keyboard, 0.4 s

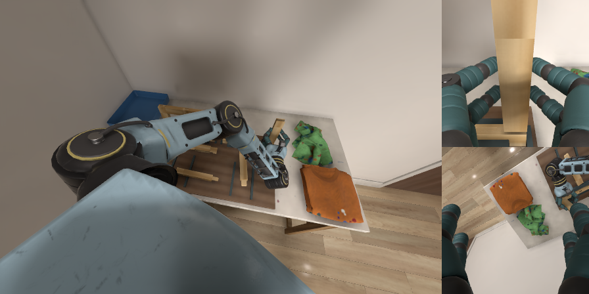R 354 46 98, 0 100 0, -76 0 65, 112, tips 19 -66 131, 19 66 131, -19 66 131, -19 -66 131. L 242 519 418, 18 0 98, 98 2 -18, 27, tips 18 21 130, 19 -22 131, -19 -22 130, -19 21 130. Base. Head 41 56. Camera 661, 0 83 56, 100 0 0

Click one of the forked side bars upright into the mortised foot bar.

L> f9 x15 thumb 0 0 1 index 0 0 -2 middle 0 0 -2
